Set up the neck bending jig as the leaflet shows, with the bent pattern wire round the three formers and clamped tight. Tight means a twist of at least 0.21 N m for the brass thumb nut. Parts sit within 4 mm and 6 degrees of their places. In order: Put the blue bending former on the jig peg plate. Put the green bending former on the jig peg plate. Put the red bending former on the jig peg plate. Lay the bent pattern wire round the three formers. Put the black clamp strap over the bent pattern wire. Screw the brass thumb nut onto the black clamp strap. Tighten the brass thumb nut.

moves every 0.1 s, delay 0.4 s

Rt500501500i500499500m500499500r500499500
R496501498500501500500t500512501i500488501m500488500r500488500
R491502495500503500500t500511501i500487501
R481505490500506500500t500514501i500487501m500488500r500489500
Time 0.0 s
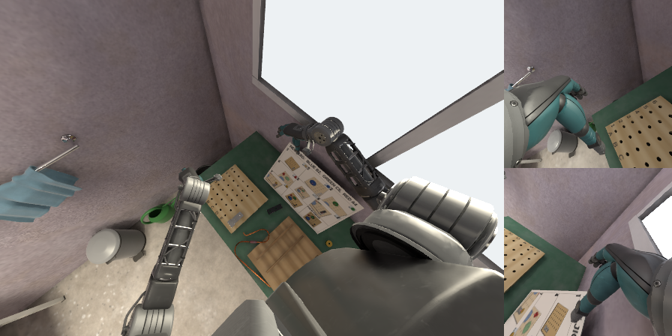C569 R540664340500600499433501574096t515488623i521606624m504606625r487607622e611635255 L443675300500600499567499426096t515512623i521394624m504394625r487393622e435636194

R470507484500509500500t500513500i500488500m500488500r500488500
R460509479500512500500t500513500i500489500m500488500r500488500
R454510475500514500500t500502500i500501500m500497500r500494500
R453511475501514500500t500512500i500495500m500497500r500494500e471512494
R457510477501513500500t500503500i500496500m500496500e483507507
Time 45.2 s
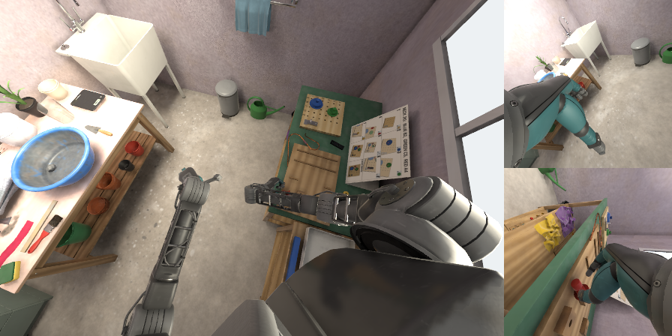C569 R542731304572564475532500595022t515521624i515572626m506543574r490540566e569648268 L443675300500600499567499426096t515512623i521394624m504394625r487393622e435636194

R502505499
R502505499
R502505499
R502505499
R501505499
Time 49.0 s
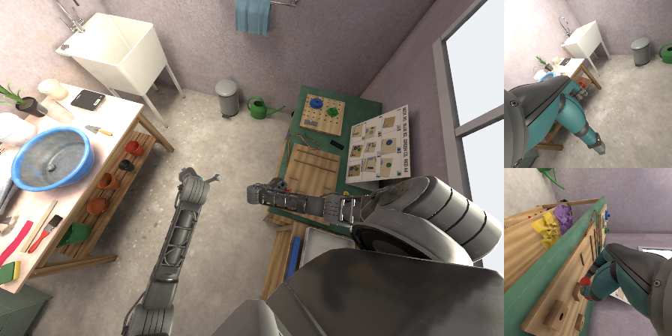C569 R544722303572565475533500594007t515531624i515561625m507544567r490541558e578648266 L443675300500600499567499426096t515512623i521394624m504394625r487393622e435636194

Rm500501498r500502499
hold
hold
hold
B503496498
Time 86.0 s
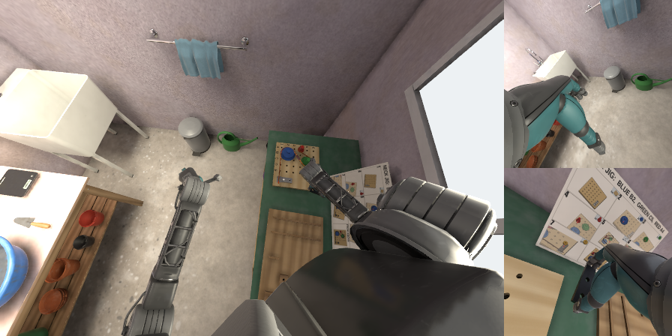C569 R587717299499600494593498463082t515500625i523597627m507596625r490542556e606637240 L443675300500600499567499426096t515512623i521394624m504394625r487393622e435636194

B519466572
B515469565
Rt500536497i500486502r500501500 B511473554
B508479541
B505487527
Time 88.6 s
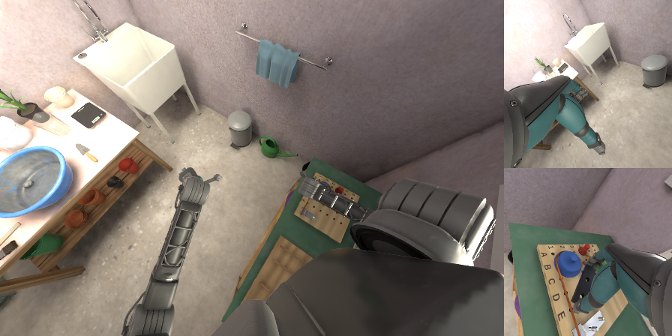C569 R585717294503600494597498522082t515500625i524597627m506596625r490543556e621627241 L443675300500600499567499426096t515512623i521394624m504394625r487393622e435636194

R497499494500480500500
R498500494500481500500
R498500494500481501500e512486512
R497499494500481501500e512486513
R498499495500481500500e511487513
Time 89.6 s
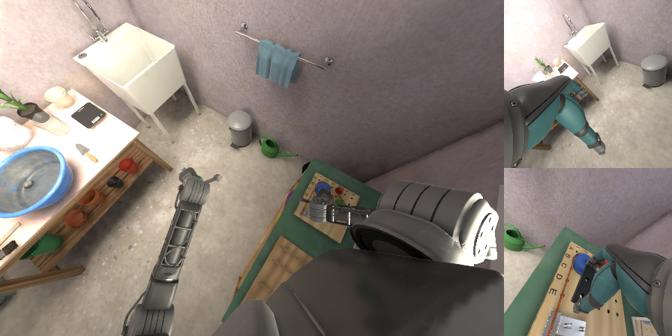C569 R582717288506600497563499578082t515500625i524597627m506596625r490543556e633614251 L443675300500600499567499426096t515512623i521394624m504394625r487393622e435636194

R497500494500480500500
R497500494500480500500e506489517
R498500494500481500500e505490518
R498499494500481500500e503490521
R497499494500481500500e501490529
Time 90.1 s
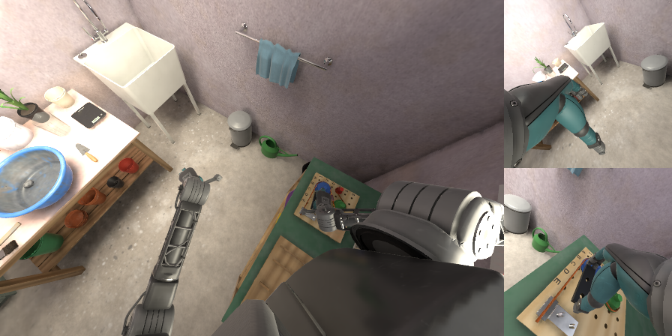C569 R581717285507600499529499596082t515500624i524597627m506596625r490543556e637608257 L443675300500600499567499426096t515512623i521394624m504394625r487393622e435636194

R497500495500481501500e498490537
R498500495500481500500e497491533
R498499494500480500500
R497499493499480500500
R498500493499481500500
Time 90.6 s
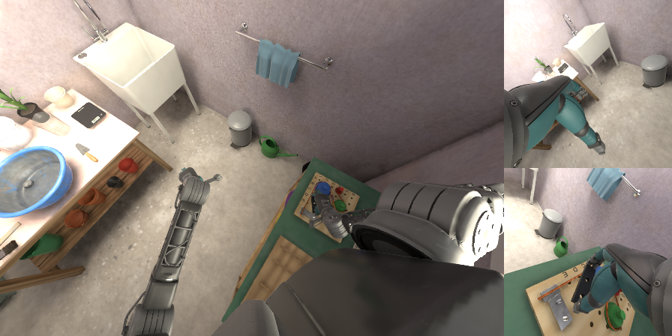C569 R579717282506600502495498600082t515500624i524597627m506596625r490543556e638603270 L443675300500600499567499426096t515512623i521394624m504394625r487393622e435636194

R498500495500481500500
R498500494500481500500
R498499494500480500500
R498499494500480500500
R497500494500481500500
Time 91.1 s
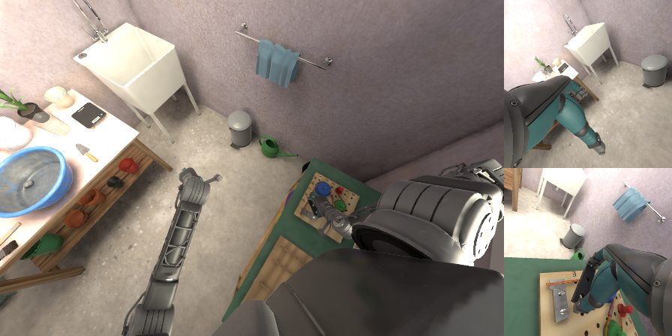C569 R578717279506600503464499593082t515500624i524597627m506596625r490543556e637599278 L443675300500600499567499426096t515512623i521394624m504394625r487393622e435636194

R497500494500481500500
R497500494499481500500
R498503495499482500500
R498507496500485500500
R499512497500490500500
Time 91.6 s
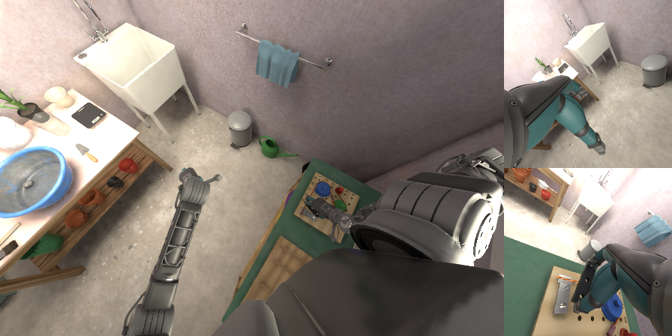C569 R577717276504600505434499575082t515500624i524597627m506596625r490543556e637596283 L443675300500600499567499426096t515512623i521394624m504394625r487393622e435636194

R500514498500494500500
R500513500
R500509500
hold
R500501500
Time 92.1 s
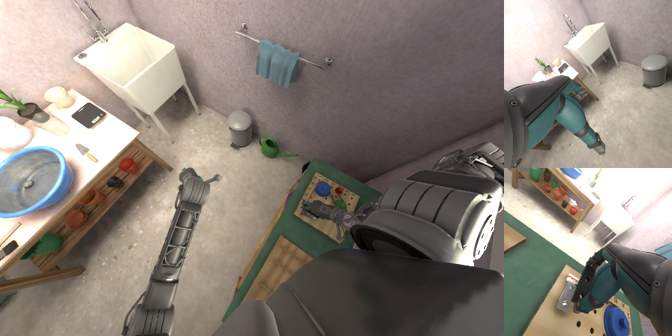C569 R576721273503600506417499556082t515500624i524597627m506596625r490543556e636597284 L443675300500600499567499426096t515512623i521394624m504394625r487393622e435636194

hold
hold
R500499500
hold
hold
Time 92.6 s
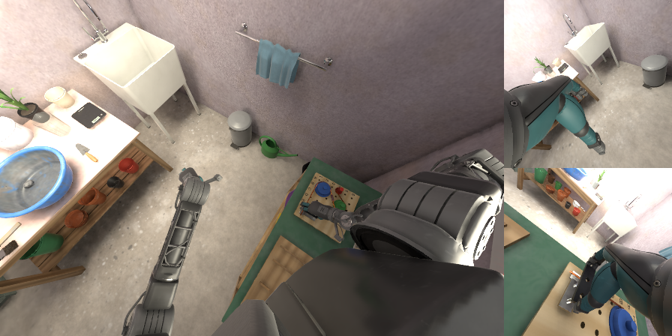C569 R576724273502600506416499555082t515500624i524597627m506596625r490543556e636599282 L443675300500600499567499426096t515512623i521394624m504394625r487393622e435636194

Rt503536497i499486502
R500500498
R501501497
R501502496
R501502496
R501502497t500536497
R501502499
R500502500
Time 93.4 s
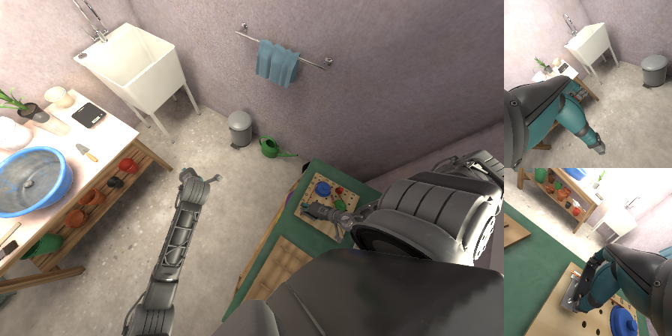C569 R576725272502600506416499555082t517500625i523598627m506596625r490543556e636600282 L443675300500600499567499426096t515512623i521394624m504394625r487393622e435636194

R500503500499500500500
R500503499
R500504500t499535497
R499504500
R500505500
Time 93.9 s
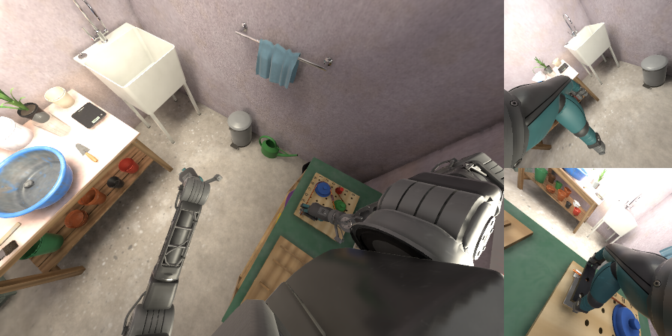C569 R576726271502600506416499555082t517500625i523597627m506596625r490543556e636601281 L443675300500600499567499426096t515512623i521394624m504394625r487393622e435636194

R500505500
R500505500
R500505500
R501505500
R500505500
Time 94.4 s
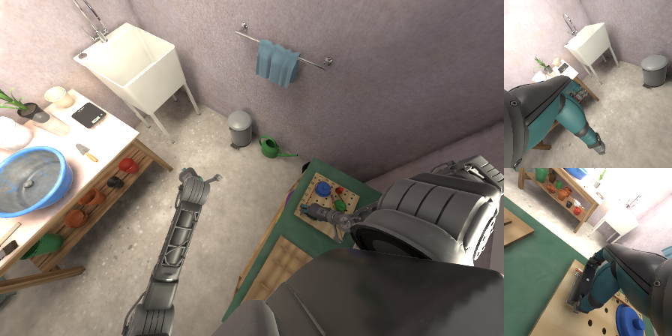C569 R576729271502600505416499555082t515500624i523597627m506596625r490543556e635603279 L443675300500600499567499426096t515512623i521394624m504394625r487393622e435636194

R499505500
R500505500
R500505501
R500504501
R500504500
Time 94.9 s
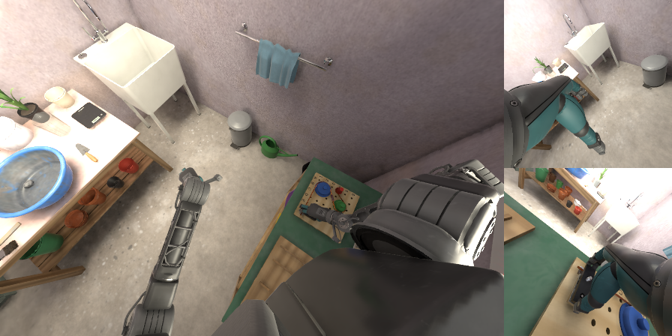C569 R576732271502600505416499554082t515500624i523597627m506596625r490543556e635605278 L443675300500600499567499426096t515512623i521394624m504394625r487393622e435636194

R500499500
R500499500
hold
hold
hold
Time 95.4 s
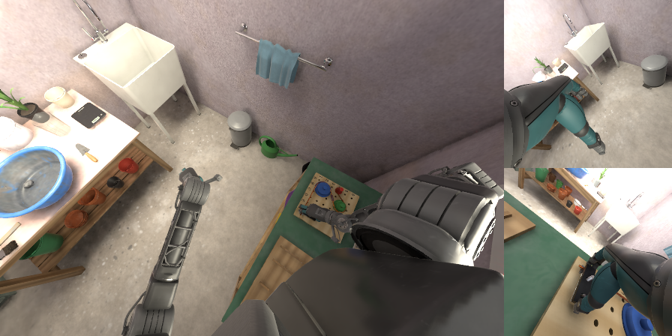C569 R576732271502600505416499555082t515499624i523597627m506596625r490543556e634606277 L443675300500600499567499426096t515512623i521394624m504394625r487393622e435636194

hold
Rt500522500i500492501m500487500
Rt500504500i500499500m500498500
Rt500498500i500502500m500502500
Rt500496500i500504499m500504500
Rt500490499i500503499m500508500r500499501
Rt500491499i500504499r500499505
Rt500495499i500504499r500499505
Rm500501500r500499505
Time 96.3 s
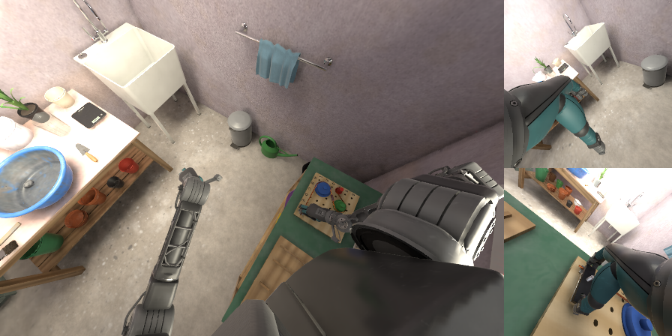C569 R576733271502600505416499555089t515495624i523600626m506600625r490543556e634606277 L443675300500600499567499426096t515512623i521394624m504394625r487393622e435636194

Rr500499505
Rr500499504
Rr500499503
hold
hold
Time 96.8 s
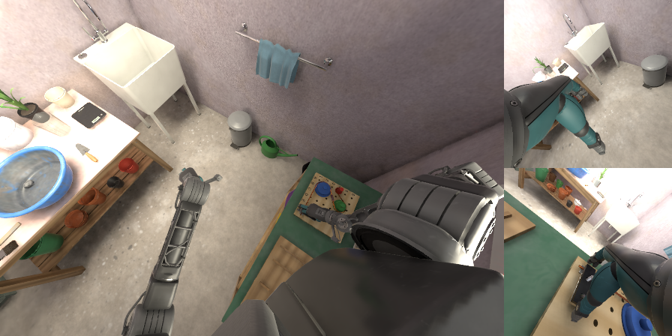C569 R576733271502600505416499555096t515489623i524605625m506605625r490541564e634606277 L443675300500600499567499426096t515512623i521394624m504394625r487393622e435636194

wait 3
R500499500
R500496500
R500491500
R500485500
R500480500
R500474500
R500472500
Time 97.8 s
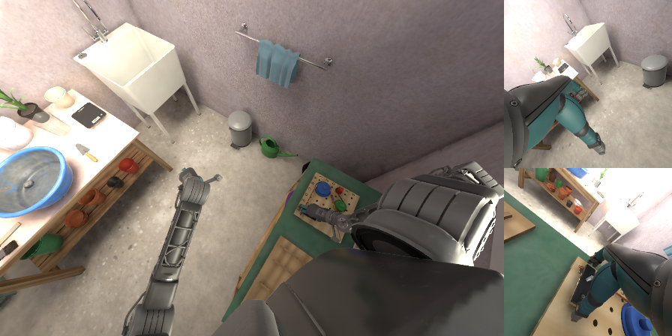C569 R576732271502600505416499555096t515489623i524605625m506605625r490540566e635604278 L443675300500600499567499426096t515512623i521394624m504394625r487393622e435636194

R500476500
R500484499
hold
hold
hold
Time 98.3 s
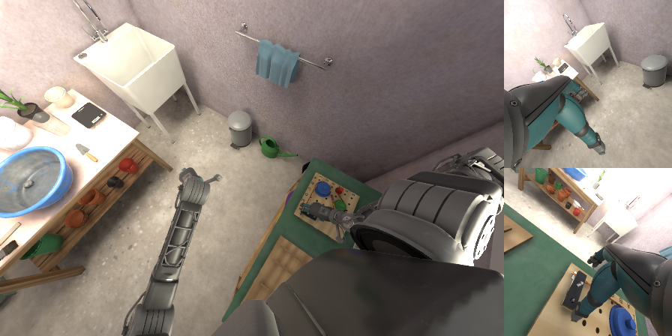C569 R576719271503600505416499555096t515489623i524605625m506605625r490540566e636595285 L443675300500600499567499426096t515512623i521394624m504394625r487393622e435636194

hold
R500500497500498500500t500514501i500491500m500490500
R500500491500495500500t500517501i500488500m500488500
R500500483500491499500t500515501i500488500m500488500
R500500476500487499500t500513500i500488500m500488500
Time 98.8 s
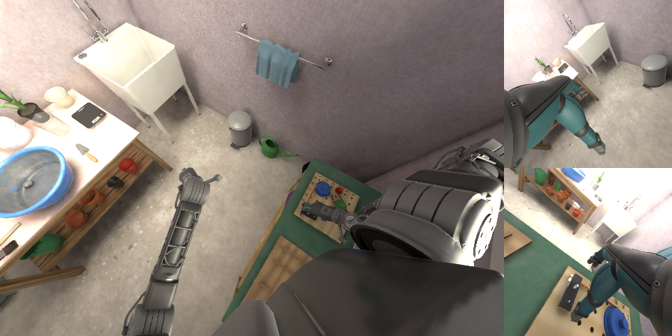C569 R576717271502600505416499555096t515489623i524604625m506605625r490540566e636594286 L443675300500600499567499426096t515512623i521394624m504394625r487393622e435636194

R500500470500484500500t500507500i500487500m500488500
R501501466499482500500t500507500i500489500m500488500
R501501464499481499500t500505500i500495500m500495500
R500501464499481499500t500499500i501500500m499500500
R500500464499481500500t501507500i500496500m500497500
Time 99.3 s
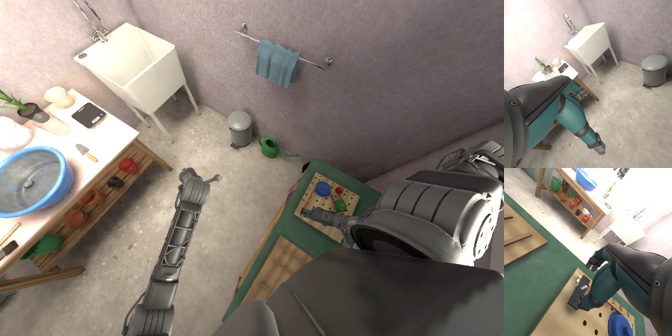C569 R576717260502600506407500536058t515511624i523582625m506584625r490540566e637594285 L443675300500600499567499426096t515512623i521394624m504394625r487393622e435636194

R501500465499481500500t500501500i500499500m500498500
R501500465499480499500t500508499i499496499m500496499
R500500465499480499500t500499500i500501500m500499500
R500500464499481500500t500498500
R500500465499481500500m500501501
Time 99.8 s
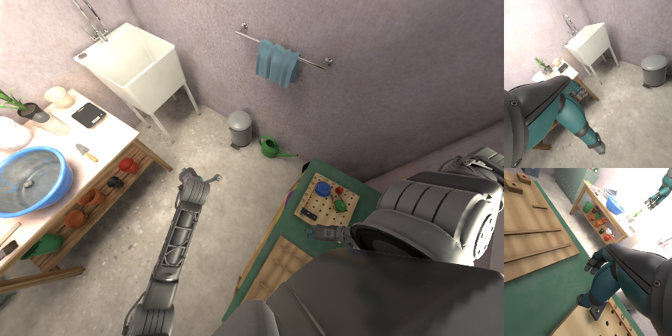C569 R576717243501600505400501506047t515516624i524577625m506579625r490540566e637597282 L443675300500600499567499426096t515512623i521394624m504394625r487393622e435636194

R500500464499481499500
R500500465499481499500
R500500464499481500500
R500501465499481500500
R500501465500481500500
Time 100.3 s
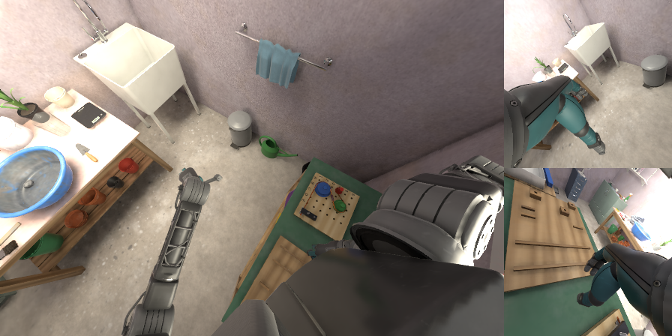C569 R576717223500600505405502468049t515515624i524578625m506579626r490540566e637600277 L443675300500600499567499426096t515512623i521394624m504394625r487393622e435636194

R500500465500481499500
R500500465499481499500
R499500465499481499500
R500500465499480500500
R500500465499480500500
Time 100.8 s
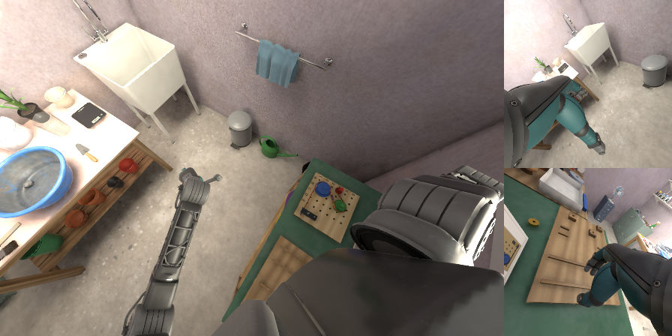C569 R577717206500600504419502441049t515515624i524578625m506579626r490540566e634607274 L443675300500600499567499426096t515512623i521394624m504394625r487393622e435636194

R500501466500481499500
R499501465500481499500
R499500464499481499500
R500500465499481499500
R500500465499481499500
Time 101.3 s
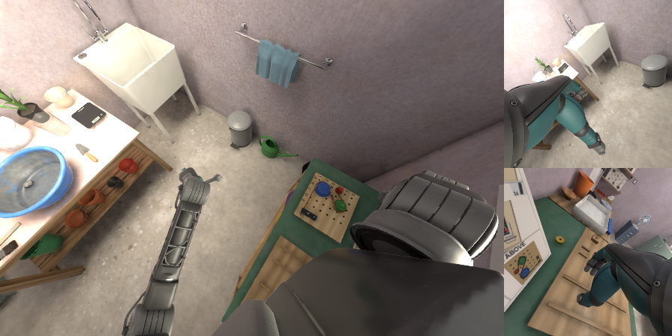C569 R577717186499600503447502415049t515515624i524578625m506579626r490540566e625620275 L443675300500600499567499426096t515512623i521394624m504394625r487393622e435636194

R499501464499481499500
R499500464499481499500
R499500464499481499500
R500500464500481499500
R499501465500481499500
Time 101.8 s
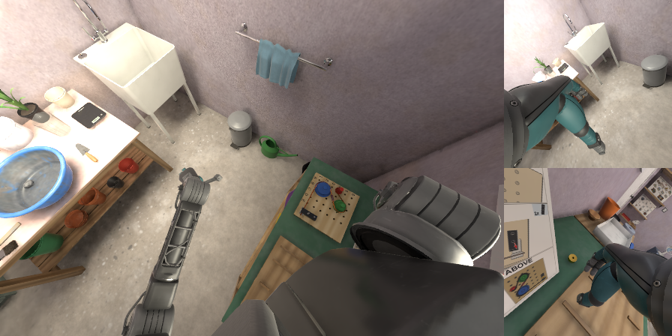C569 R577717170499600502476502403049t515515624i524578625m506579626r490540566e611634271 L443675300500600499567499426096t515512623i521394624m504394625r487393622e435636194

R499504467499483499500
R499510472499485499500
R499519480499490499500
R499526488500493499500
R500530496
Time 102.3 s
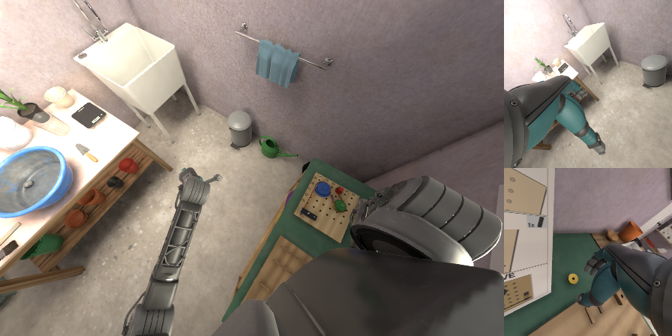C569 R577718152499600501509501400049t515515624i524578625m506579626r490540566e594644259 L443675300500600499567499426096t515512623i521394624m504394625r487393622e435636194

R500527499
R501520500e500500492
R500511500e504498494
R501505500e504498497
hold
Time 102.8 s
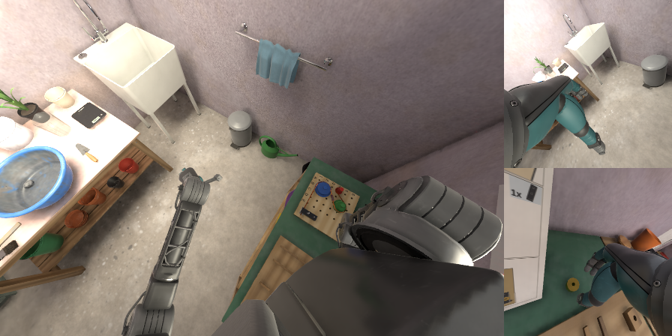C569 R577730146500600501521501402049t515515624i524578625m506579626r490540566e585647250 L443675300500600499567499426096t515512623i521394624m504394625r487393622e435636194

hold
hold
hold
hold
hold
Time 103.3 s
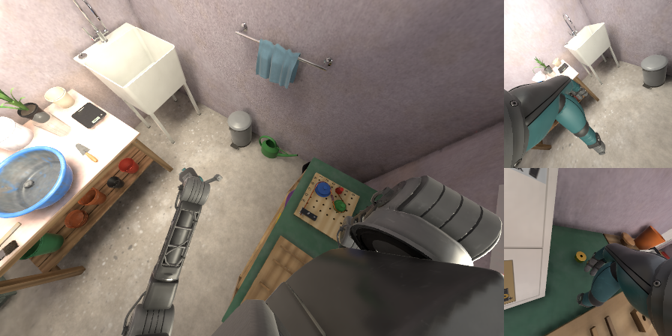C569 R577734146500600501521501402049t515515624i524578625m506579626r490540566e586646248 L443675300500600499567499426096t515512623i521394624m504394625r487393622e435636194

R502499497500498500500
R505499493500496500500
R509499486499492500500
R514498481499489500500e497498479
R517497476500486500500e499496471
R521497473500485500500e497495468
R519497475500486500500e496494468
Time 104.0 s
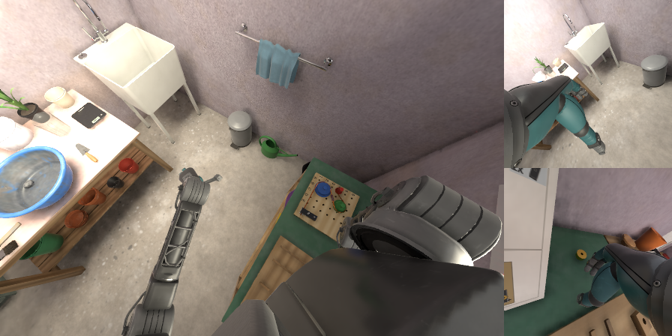C569 R579733143500600500526500404049t515515624i524578625m506579626r490540566e584647245 L443675300500600499567499426096t515512623i521394624m504394625r487393622e435636194

R515497479500488500500e499492471
R511498485500491499500e500493479
R507499491500495499500e498496487
R502500497500498500500
R501500499
